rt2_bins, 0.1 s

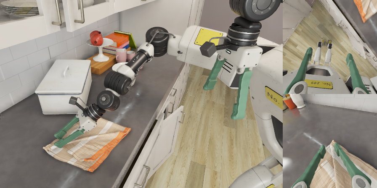R 847 -285 60, 80 10 -59, 12 -99 0, 32. L 357 -58 357, -4 -1 -100, 0 -100 1, 124. Camera 694 305 643, -23 -81 -55, -97 24 6

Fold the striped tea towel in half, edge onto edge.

0 115 136 130 127 129 125 189 128 128 128 128 128 128 0
